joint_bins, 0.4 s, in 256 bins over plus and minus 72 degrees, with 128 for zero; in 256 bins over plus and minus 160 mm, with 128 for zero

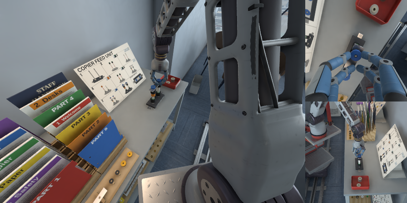R joints -5 30 102 1 47 108, 850 50 152, 1 1 -100, -23 -97 -1, 21, tips 18 -19 147, 18 18 147, -18 7 144, -18 -9 144. Torso joints 363. Head -9 47. Camera 307 177 574, 67 -11 -73, -16 -99 0

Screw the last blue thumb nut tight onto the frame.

126 130 125 128 129 216 41 128 119 131 128 137 130 128 129 128 128 128 128 128 128 128
